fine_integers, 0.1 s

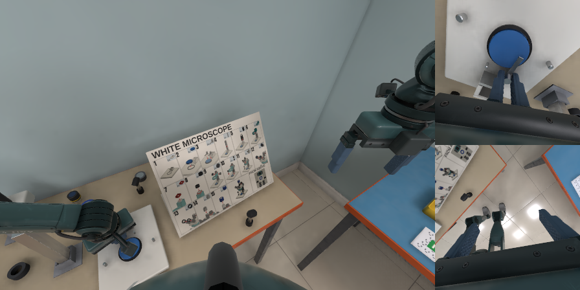R 368 -297 330, 0 1 -100, 0 -100 -1, 110. L 326 307 39, 18 19 -97, -71 70 0, 13. Base. Camera 112 2 611, 75 2 -66, 2 -100 0
36815,-29745,33019,-31346,-5,-36,11000,32619,30684,3947,-11146,26738,1537,1278,0,0,0

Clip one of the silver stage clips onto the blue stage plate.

36882,-29718,33005,-31349,-3,-23,11000,32722,30685,3847,-11136,26745,1523,2678,2,-2,-1
